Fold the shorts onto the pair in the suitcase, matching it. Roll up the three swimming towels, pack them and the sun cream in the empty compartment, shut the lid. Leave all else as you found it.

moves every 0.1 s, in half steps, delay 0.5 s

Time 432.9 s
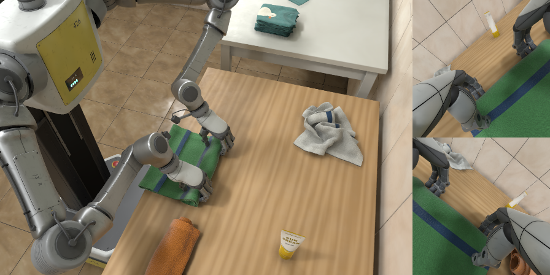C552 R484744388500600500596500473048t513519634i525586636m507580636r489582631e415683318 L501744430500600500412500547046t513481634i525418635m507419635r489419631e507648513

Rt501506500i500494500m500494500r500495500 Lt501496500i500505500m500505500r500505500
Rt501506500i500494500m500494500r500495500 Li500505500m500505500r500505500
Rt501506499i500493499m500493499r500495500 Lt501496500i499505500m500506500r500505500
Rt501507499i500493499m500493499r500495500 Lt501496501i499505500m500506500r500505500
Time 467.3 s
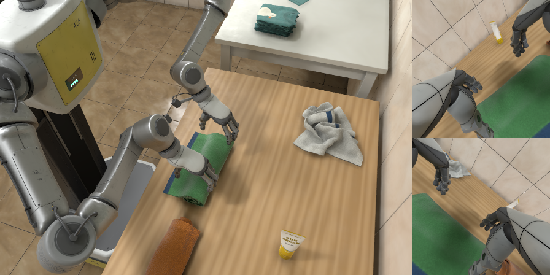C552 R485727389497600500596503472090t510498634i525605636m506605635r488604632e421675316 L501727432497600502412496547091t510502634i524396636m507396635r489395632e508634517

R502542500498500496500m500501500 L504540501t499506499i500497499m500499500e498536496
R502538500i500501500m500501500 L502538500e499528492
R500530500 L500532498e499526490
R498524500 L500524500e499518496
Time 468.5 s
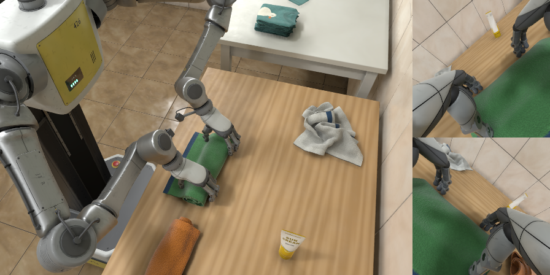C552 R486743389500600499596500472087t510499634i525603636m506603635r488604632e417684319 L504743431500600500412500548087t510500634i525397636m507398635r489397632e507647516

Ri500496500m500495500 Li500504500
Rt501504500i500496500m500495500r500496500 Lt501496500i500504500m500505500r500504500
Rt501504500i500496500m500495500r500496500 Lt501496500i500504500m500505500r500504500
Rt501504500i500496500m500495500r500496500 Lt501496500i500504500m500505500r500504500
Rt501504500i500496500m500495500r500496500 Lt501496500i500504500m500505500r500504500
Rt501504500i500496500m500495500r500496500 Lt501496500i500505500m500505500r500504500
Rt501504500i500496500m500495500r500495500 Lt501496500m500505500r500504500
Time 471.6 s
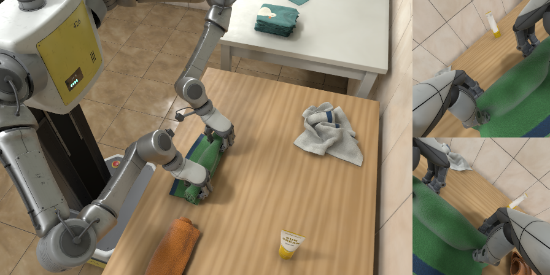C552 R486743389500600499596500472023t514525635i525565636m506565636r489562632e417684319 L504743431500600500412500548022t514474635i525435636m506437636r489438632e507647516

Rt502519497i498491497m500494497 Li499507499
Rt504536490i496482493m499490494 Lt502482497i498507497m499505497
R498500500t507550481i494475488m499486492 Lt504465490i496515493m499510494
Rt507550478i494476487m499485491 Lt506451481i494522489m498514492
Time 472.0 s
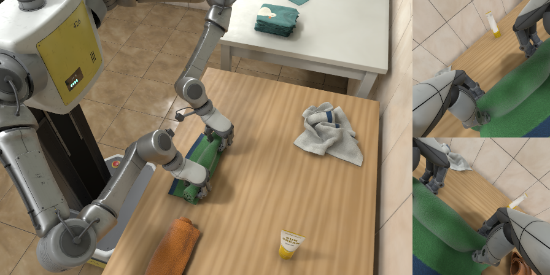C552 R486743389500600499596500472022t514522635i525559637m506560637r489557632e417684319 L504742431500600500412500548019t514476635i525440636m507442636r489444632e507647516

R500502500500502500500t506548479i493477488 Lt507450478i495525487m498516491
Rt506548479m497486493 Lt507451478
R498502498500500500500t506547479i493476487 Lt507451478i493524488
R498502498t506548478m502484492 Lt507451477i494525487
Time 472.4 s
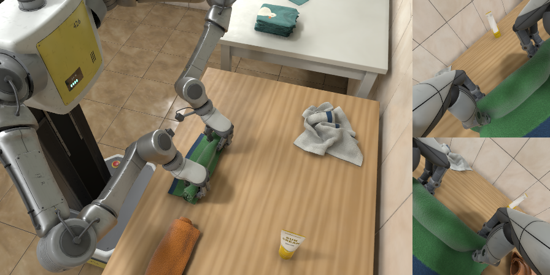C552 R486742389500600499596500472014t514524635i525554636m507556636r488554632e418684319 L504742431500600500412500548016t514478635i525445636m507446637r489447632e507647516

Rt507549478i492475487r501492496 Lt507450477m497517491
Rt507549478m496483492 Lt507450477i492525486r500508496
Rt507549478m499483491 Lt507450477
Rt507549477 Lt507449477
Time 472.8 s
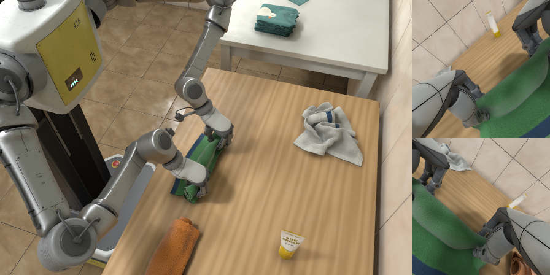C552 R486742389500600500596500471009t515529634i525553635m504555636r488553632e418684320 L504743431500600500412500548010t515472635i524446635m508445636r489446632e507647516

Rt507550477 Lt507449477
Rt507550477 Lt507449477
Rt507550477 L498498502t507449477
R500500498t507550477 Lt507449477
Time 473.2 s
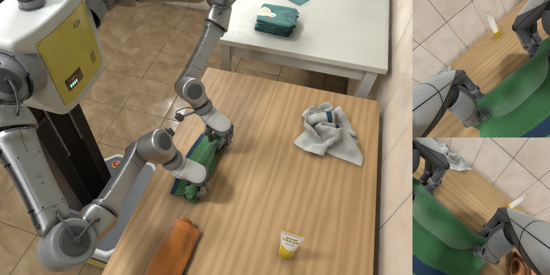C552 R486742389500600500596500471008t515529635i525552635m506554637r489552631e418684319 L504742431500600500412500548010t515472635i525447635m508445637r489446632e507647516

Rt507550477 L500496500t507449477i492525487
R498498498t507550477 L500496500t507449477
Rt507550477 L498496502t507449477
R498498500t507550477 L498496502t507448477
R498496500t507550477 L498494502t507448477
Rt507550477 Lt507448477
R500496498t507550477 L498496500t507448476
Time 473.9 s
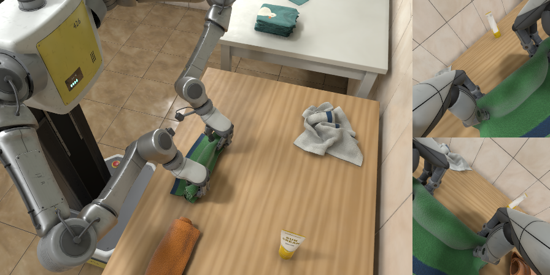C552 R486742389500600500596500471008t515529635i526552635m507554637r489552631e418684319 L504742431500600500412500548010t515472635i526447635m508445637r488447632e507646516

R500494500t507550477 L500494500t507448476
R498494500t507550477 Lt507448476
R498496500t507550477 L498496502t507448476
R498496500t507550477 L498494502t507448476
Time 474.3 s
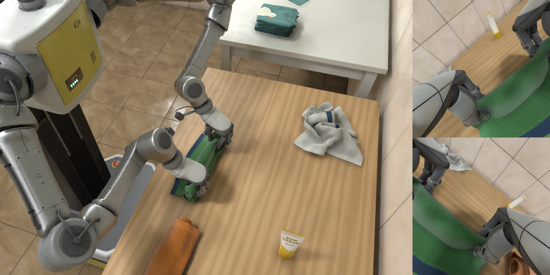C552 R486741389500600500596500471008t515529635i526552635m507554637r489552631e418684319 L504741431500600500412500548010t515472635i525447635m508445637r488447632e507646516

R498494500t507550477 L498494502t507448476
R498494500t507550477 L498496502t507448476
Rt507550477e506490497 L498496502t507448476
R498496500t507550477 L498494502t507448476
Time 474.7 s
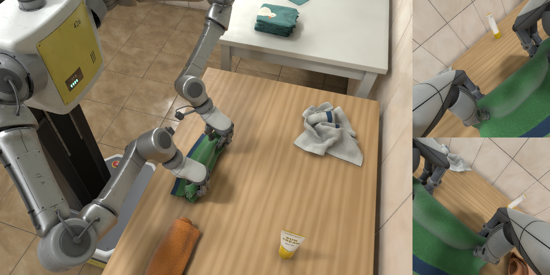C552 R486741389500600500596500471008t515529635i526552635m507554637r489552631e418684319 L504741431500600500412500548010t515472635i525447635m508445637r488447632e507645516

R498494500t507550477 Lt507448476
R498494500t507550477 L498494500t507448476
Rt507550477 Lt507448476
R498496500t507550477 L500494502t507448476
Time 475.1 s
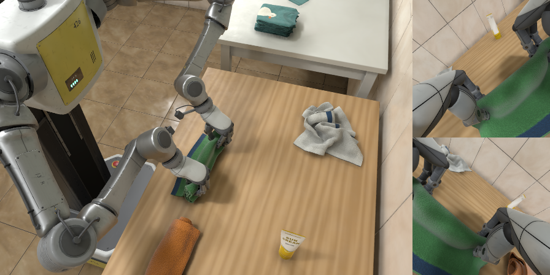C552 R486740389500600500596500471008t515529635i526552635m507554637r489552631e418683319 L504740431500600500412500548010t515472635i525447635m508445637r488447632e507645516

R498494500t507550477 Lt507448476
R498494500t507550477 L498496500t507448476
R498496500t507550477 L498496500t507448476
R498496500t507550477 Lt507448476
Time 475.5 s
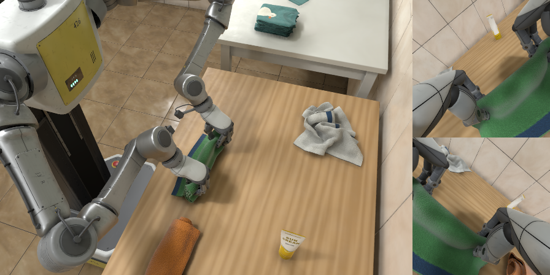C552 R486739389500600500596500471008t515529635i526553635m507554637r489552631e419682319 L504739431500600500412500548010t515472635i525447635m508445637r488447632e507644516

Rt507550477 L498496502t507448476
Rt507550477 Lt507448476
Rt507550477 Lt507448476
Rt507550477 Lt507448476
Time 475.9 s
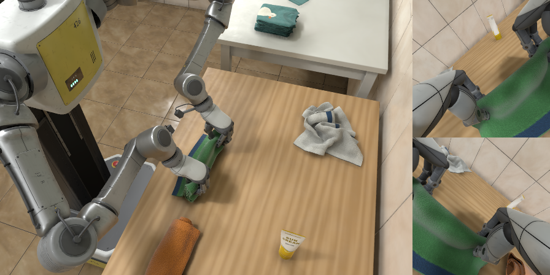C552 R486738389500600500596500471008t515529635i526553635m507554637r489552631e419682319 L504738431500600500412500548010t515472635i525447635m508445637r488447632e507644516

R500490500500500498500t507550477 L500490500498500498500t507448476
R502480498499498496500t507550477 L502482500498500496500t507448476
R506470497497498494500t507550477 L504472499497498494500t507448476
R509464495497498492500t507550477 L505464495497498492500t507448476e502478500
R513460492497498490500t507549477 L511460493495498491500t507448476e502476498
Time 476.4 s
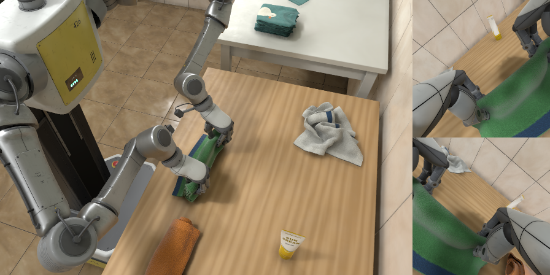C552 R486738389500600500596500471008t515529635i526553635m507554637r489552631e419682319 L504738431500600500412500548010t515472635i525447635m508445637r488447632e507644517

R519460488497498488500t507549477 L517460490495498489500t507448476
R526464485496498486500t507549477 L523464487494498487500t507449476
R532468482496498484500t507549478 L529468486492498487500t507449476
R538472479496496484500t507549478 L536472481492498487500t507449476
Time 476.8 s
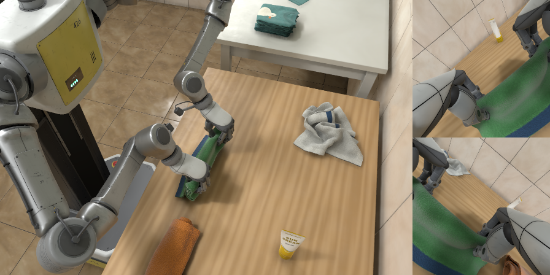C552 R487735389502600499596498472008t515529635i526553635m507554637r489552631e419680318 L504736431501600499412502548010t515472635i525447635m508445637r488447632e507642518

R543474476496496486500t507549477e501480490 L540474479494498487500t507449476e502494488
R545478474496498486500t507549477e503480492 L543478476492498487500t507449476e502496486
R547482472496498484500t507549477e501486494 L545482474492496485500t507449476e502502486
R547486474496498484500t507549477 L543486476492496485500t507449476e502512484
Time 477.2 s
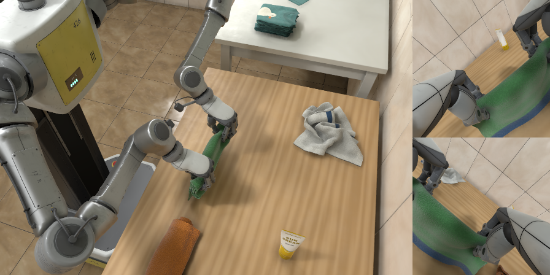C552 R492726386511599496596489473008t515529635i526553635m507555637r489552631e420677316 L509726428510599495412512546010t515472635i525447635m508445637r488447632e507638517

R545492476496498484500t507549477 L543492476492498487500t507449476e500514488
R545496476498496486500t507549477 L544496478492498487500t507450476e500518488
R545500476498496486500t507549477 L544498478494498487500t507450476e500520486
R545504476496498486500t507549477 L542502479495498489500t507450477e500522484
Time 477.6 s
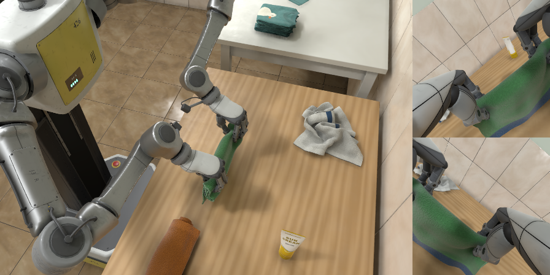C552 R502721380521598494594478475008t515530635i526553635m507555637r489552631e420673315 L518721423520598490413522544010t515471635i525446636m508444638r488447632e508637516

R543504476496498486500t507549477 L542504479495498489500t507450477e500522484
R538504481498498488500t507549477 L538506483495500489500t507450477e500520484
R532506484499500490500t507549477 L530506486495500491500t507450477e500516484
R525504489499500492500t507549477 L523504489495498495500t507450477e499518490
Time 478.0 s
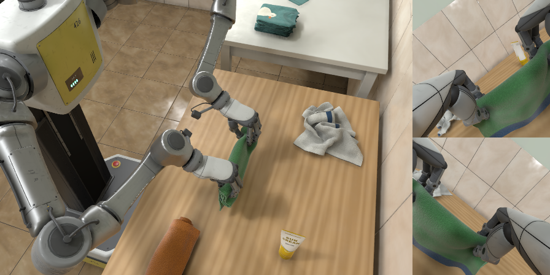C552 R514719375531595492592468478008t515530635i526553635m507555637r489552631e420671314 L529719418529595486415532541010t515471635i526446636m508444638r488447632e508639513

R515504492t507549477 L515502494498498496500t507450477e499516492
R508502497499498496500t507549477 L506500499498500496500t507450477e499506496
Rt507549477 Lt507450477e499506496
Rt507549477 Lt507450477
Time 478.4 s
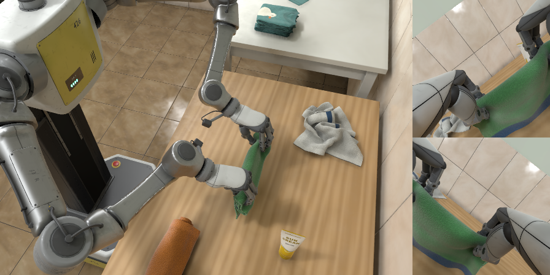C552 R524720369539592490589460480008t515530635i526553636m507555637r489552631e421673315 L539720413537592483417540539010t515470635i526446636m508444638r488447632e508642509

Rt507549477 Lt507450477
Rt507549477 Lt507450477
Rt507549477 Lt507450477
Rt507549477 Lt507450477
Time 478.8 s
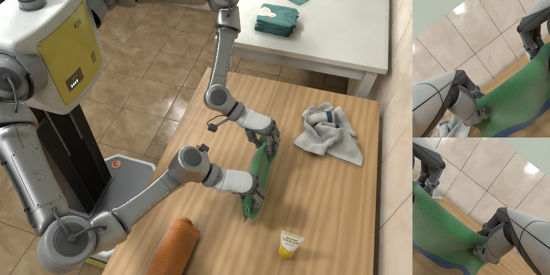C552 R528721367542590490588457480008t515530635i526553636m507555637r489552631e421674316 L543721411539590482418543538010t515470635i526445636m508444638r488447632e508644508

Rt507549477 Lt507451477
R496498501t507548477 L498500502t507451477
R492504503498500498500t507548477 L494504503500500498500t507450477
R488510503498500496500t507549477 L488510503498500496500t507450477
R485514506499500496500t507549477 L485514506497500494500t507451477
R479516509t507548477 L479516509t507451477
R473518509t507548477 L473518511500500500500t507451477
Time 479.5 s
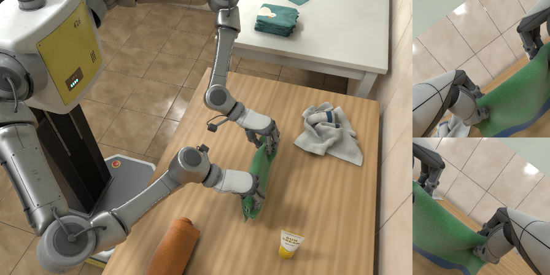C552 R528721367543590490588456480008t515530635i526554636m507555637r489552631e421674316 L543721411539590481418544538010t515470635i526445636m508444638r488447632e508645508

R469518512500500502500t507548477 L469520512501500504500t507451477e498514500
R467516512501500506500t507549477 L467516512503500506500t507451477e500504498
R467516510501500510500t507549477 L467514512503500508500t507451477
R471516510502500512500t507549477 L471514510503500510500t507450477
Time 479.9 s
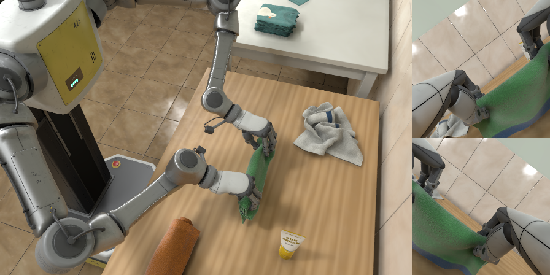C552 R526724368544589490587455480008t515530635i526554636m507555637r489552631e419677316 L540724411541589481419546538009t515470635i526445636m508444638r488447632e508647508

R473516509504498514500t507549477 L475516509505500511500t507450477
R475514509504498516500t507549477e506488497 L477516509508500515500t507450477
R479514509504500516500t507549477e512486498 L477514509508500515500t507450477
R481514508504500518500t507549477 L479514509508498515500t507450476
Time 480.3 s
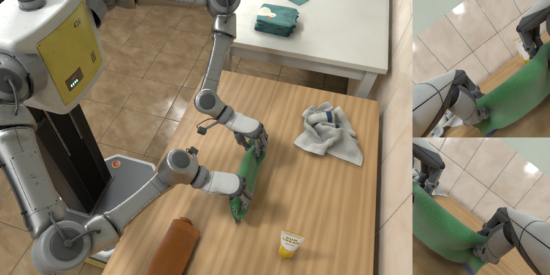C552 R520728370542590490588457480008t515530635i526554636m507555637r489552631e416680316 L535728413539590482418543538010t515470635i526445636m508444638r488447632e507650508

R481514506502500518500t507549477 L481514508508498517500t507450476
R483512506502500518500t507549477 L485512506506500517500t507450476e503482490
R485510506504500518500t507549477 L487510506506500515500t507450476e503480492
R489508505504500518500t507549477 L489508505508500517500t507450476e501488494
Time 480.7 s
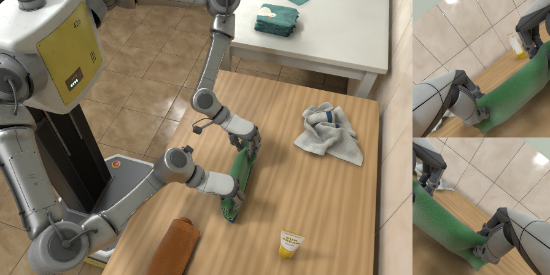C552 R513732372531595493592468479008t515530635i526553635m507555637r489552631e416679315 L528732415529595486414532540010t515471635i526446636m508444638r488447632e507650509

R492508503504500518500t507549477 L490506503508500517500t507449476e501488494
R494506503504498520500t507549477r500496498 L492506503508500517500t507449476e502482488
R492506503504498520500t507549477 L494508503508500517500t507449476
R494504503502500518500t507549477 L496506502508500515500t507449476
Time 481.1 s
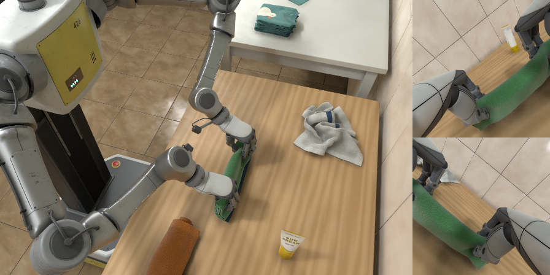C552 R509736374518598495596481478008t515530635i526553635m507554637r489551631e418677315 L524736417517598491411519541010t515471635i525446636m508445637r488448631e508648508

R496504502502500516500t507550477 L496504502508500515500t507449476
R496502502504500514500t507550477 L496502502506500513500t507449476
R498500500503500512500t507550477 L496500502505500511500t507449476
R498500500501500510500t507550477 L498500502503500508500t507449476
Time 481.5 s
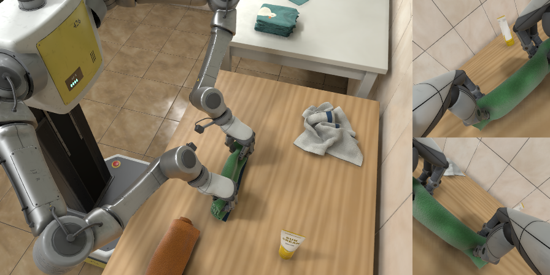C552 R507738374505600499597495478008t515529635i526553635m507554637r489551631e420673315 L522738418504600498409505542010t515471635i525446636m508445637r488448631e508645506

R498500500501500506500t507550477 L500500502503500506500t507449476
Rt507550477 Lt507449476
Rt507550477 Lt507449476
Rt507550477 Lt507449476
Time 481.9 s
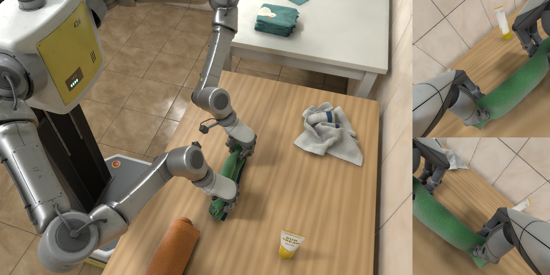C552 R506740375494600501597507478008t515529635i526553635m507554636r489551630e423670316 L521740418494600502410494542009t515471635i525447636m508445637r488448631e508642504

Rt507550477 Lt507449476
Rt506546481i493480490m499488493r499500499 L498498502500500500500t506453480i494521489m498513492r500502499
R498500500t502523493i499502499m500508499r499511502 L498500502t502476493i499499499m499493499r500489502
R498500500500500498500t497490500i501533503m500530501r499538503 L498500502500500498500t497509499i501469502m500471500r500463502
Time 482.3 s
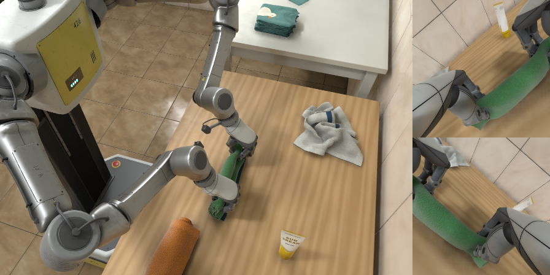C552 R506740375490600502597510478008t515529635i526553635m507554636r489551630e425669316 L521740418491599504410490542009t515471635i525447635m508445637r488448631e508640503

R498500502t496473499i500540500m499541500r500541501 L498500502t496526499i501461501m499460500r501459500
R498500502500500498500t495468498i499538497m498534497r501533498 L498500502498500498500t495532498i499468498m497467497r501467498
R498500502498500496500i497520497m499518497 L498500500498500496500t497521498i498479496m497481497
R498500502t499494499i498506499m499505499 Lt499505499i499492498m498495499r500495499
R498500502500498498500t500501500m500499500r500501500 L496500501500500498500i500497500
R498500502500498498500 L498500502499500496500
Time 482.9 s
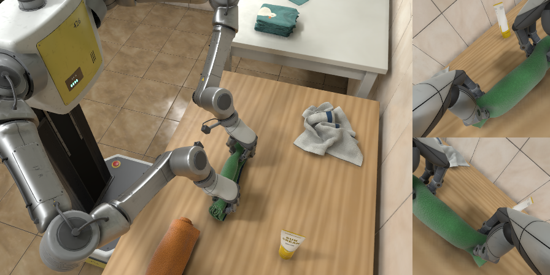C552 R506740375491600502597509478016t515532634i527563637m508566637r488566633e424670316 L521740418492600504410491542017t515469635i526437637m509434637r488434633e508641503

R498500500499500496500t500502500m500499500 L498500502
R498500500 L498500502498500498500t500499500
R498500502500500498500 L498500500498500498500
R498500502500500498500 L498500502498500498500
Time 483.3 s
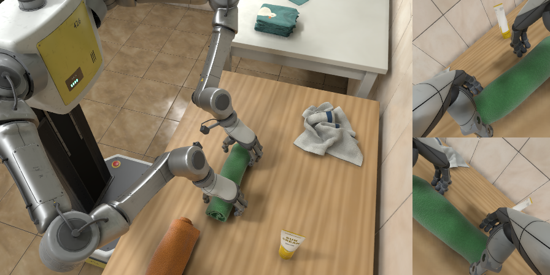C552 R506740375493600501597507477082t511501633i524599635m506599635r489598631e424670316 L521740418493600503410493542081t511498633i525402635m506401635r489402631e508642504

R498500500499500496500 L496502502498500498500
R498500500 L496500502499500496500
R496500502498500496500 L498498500499500496500
Le500502498
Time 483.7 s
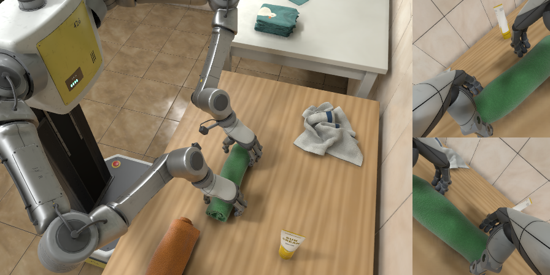C552 R506741375495600501597505478077t511504633i524598635m506598635r489598632e423671316 L521741418495600502409495542078t511496634i525402635m506402635r489402631e508643504

R498498502500500498500 L498500502498500498500
R498498500500500498500 L498500502498500496500
R498498500499500496500
L496498501500500498500
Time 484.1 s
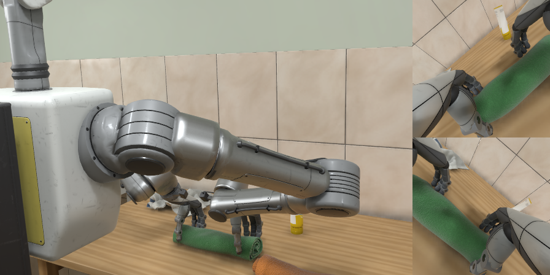C511 R521637564499600497544503590077t511504633i524598635m506598635r489598632e559568469 L482637588498600498438497421078t511496634i525402635m506402635r489402631e394540596

hold
hold
hold
hold
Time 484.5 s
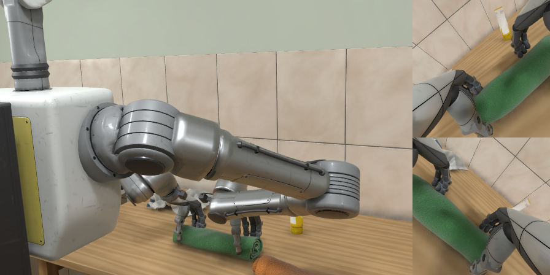C511 R521637564500600498544502590077t511504633i524598635m506598635r489598632e559569469 L482637589500600499438499421078t511496634i525402635m506402635r489402631e394541596

hold
R497496499 L498496501
R497490499 L498490501e506490500
R497484499 L497482499
R499478498 L499476498
R499470498e507478506 L499470498
R497464499 L497464499
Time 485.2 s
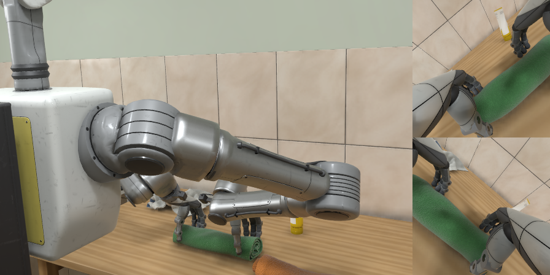C511 R521637564500600500544500590077t511504633i524598635m506598635r489598632e559569468 L482637588500600500438500421078t511496634i525402635m506402635r489402631e394541596

R497460499 L497460499
R497458499 L497460499
R498460501 L499462498e501468502
R497466499 L500466500e501468502
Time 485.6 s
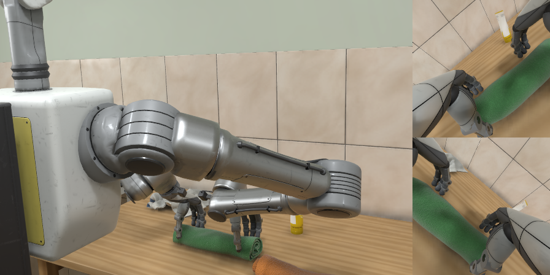C511 R521634564500600500544500590077t511504633i524598635m506598635r489598632e559568468 L482634588500600500438500421078t511496634i525402635m506402635r489402631e394538596

R499474498 L497474499
R497480499 L497480499
R497486499 L497486499
hold
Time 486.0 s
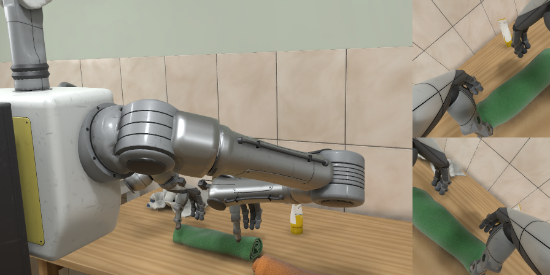C511 R521627564500600500544500590077t511504633i524598635m506598635r489598632e561563469 L482627588500600500438500421078t511496634i525402635m506402635r489402631e393533597

hold
hold
R497494499 L499496498
R497482499e500482506 L499482498e502486499
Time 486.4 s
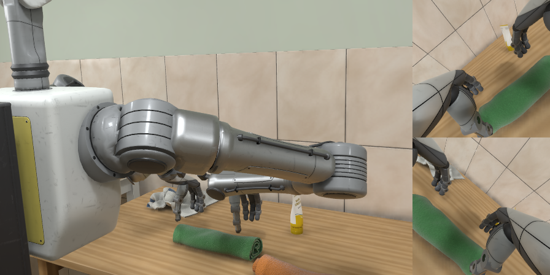C511 R521621564500600500544500590077t511504633i524598635m506598635r489598632e562559469 L482620588500600500438500421078t511496634i525402635m506402635r489402631e392527597

R499466498e500466506 L497464499e500470500
R499452498e500460504 L497452499e500458500
R497454499e500462504 L497456499e502460499
R497464499e498468505 L497466499e502468499
R497468499e497470503 L497468499e502472499
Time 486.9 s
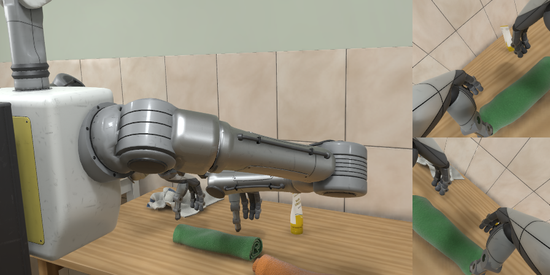C511 R521620564500600500544500590077t511504633i524598635m506598635r489598632e562559469 L482620588500600500438500421078t511496634i525402635m506402635r489402631e392527597

R497468499e497468503 L498468501e502470499
R497478499e497474503 L497478499e504478500
hold
hold
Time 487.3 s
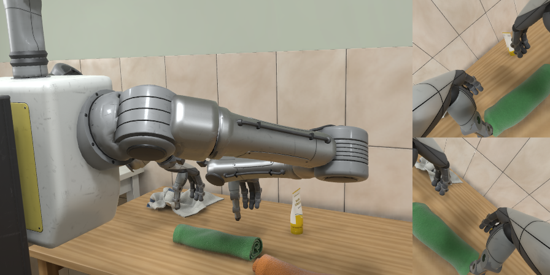C511 R521611564500600500544500590077t511504633i524598635m506598635r489598632e563550470 L482611588500600500438500421078t511496634i525402635m506402635r489402631e392518597

hold
hold
hold
B502499503
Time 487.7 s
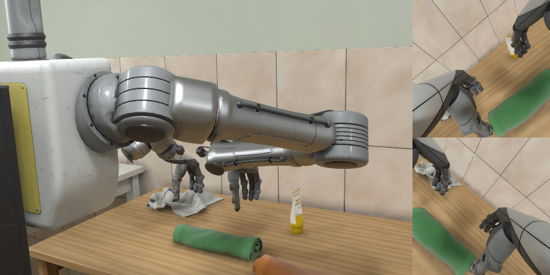C511 R521605564500600500544500590077t511504633i524598635m506598635r489598632e562544470 L482605589500600500438500421078t511496634i525402635m506402635r489402631e392512597

B507496512
B515492526
B523488539
B530485550
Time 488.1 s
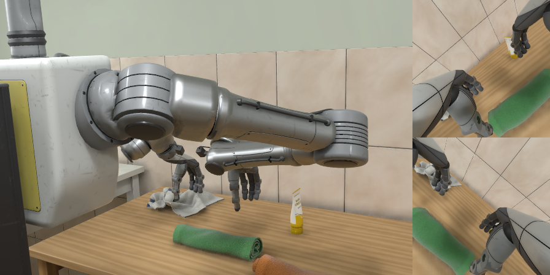C511 R521605564500600500544500590077t511504633i524598635m506598635r489598632e562544470 L482605589500600500438500421078t511496634i525402635m506402635r489402631e392512597

B536483560
B540482567
B543480572
B544480573
